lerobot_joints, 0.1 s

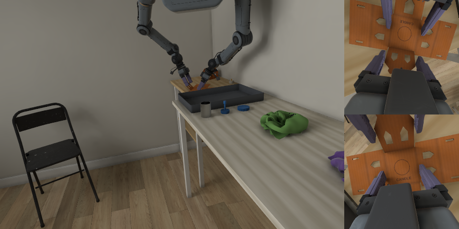R joints 9 6 -30 61 -40 -35 -14, 399 9 19, 12 52 -85, 98 -22 0, 94. L joints 53 25 -103 67 -41 1 24, 421 101 53, -8 -37 -92, -98 22 0, 86. Torso joints 655. Base. Camera -1348 -54 442, 93 17 -34, 14 -98 -10
{"right_j1.pos": 9.3, "right_j2.pos": 5.8, "right_j3.pos": -30.1, "right_j4.pos": 61.3, "right_j5.pos": -40.0, "right_j6.pos": -34.6, "right_j7.pos": -13.6, "right_grip.pos": 100, "left_j1.pos": 53.2, "left_j2.pos": 25.4, "left_j3.pos": -102.7, "left_j4.pos": 66.5, "left_j5.pos": -40.6, "left_j6.pos": 1.5, "left_j7.pos": 24.0, "left_grip.pos": 92, "t1.pos": 654.9, "forward.pos": 0.0, "left.pos": 0.0, "turn_left.pos": 0.0}

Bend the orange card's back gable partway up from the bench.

{"right_j1.pos": 9.4, "right_j2.pos": 5.6, "right_j3.pos": -30.2, "right_j4.pos": 60.6, "right_j5.pos": -39.6, "right_j6.pos": -34.2, "right_j7.pos": -13.8, "right_grip.pos": 100, "left_j1.pos": 53.4, "left_j2.pos": 25.2, "left_j3.pos": -102.2, "left_j4.pos": 68.1, "left_j5.pos": -41.2, "left_j6.pos": 0.4, "left_j7.pos": 25.0, "left_grip.pos": 89, "t1.pos": 654.5, "forward.pos": 0.0, "left.pos": 0.0, "turn_left.pos": 0.0}
